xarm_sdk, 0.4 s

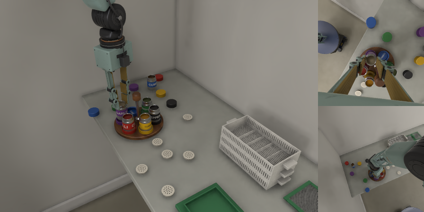R 697 263 123, 0 0 -100, 92 39 0, 42. Camera 406 -578 694, 40 72 -57, 86 -50 -3
arm.set_servo_cartesian([697.3, 262.9, 123.3, 179.9, 0.0, 113.1])
arm.set_gripper_position(201)

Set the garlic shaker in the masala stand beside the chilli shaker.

arm.set_servo_cartesian([696.1, 261.4, 114.6, 179.8, 0.0, 113.1])
arm.set_gripper_position(156)
